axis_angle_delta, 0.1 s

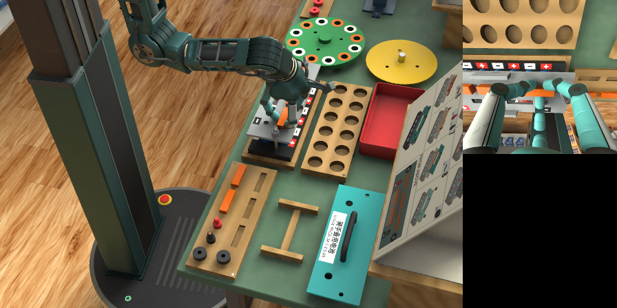R 381 3 97, -4 3 -100, -59 -81 1, 19, tips 0 -16 151, 13 8 150, -19 11 152. Base. Camera 563 -1014 1114, -21 64 -74, 97 22 -8

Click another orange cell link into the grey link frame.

position: 0.0 0.0 -0.1; gripper: 3.2; thumb: 0.0 -0.9 0.2; index: 0.9 0.5 0.2; middle: -0.3 0.2 0.0
base: 0.0 0.0 0.0
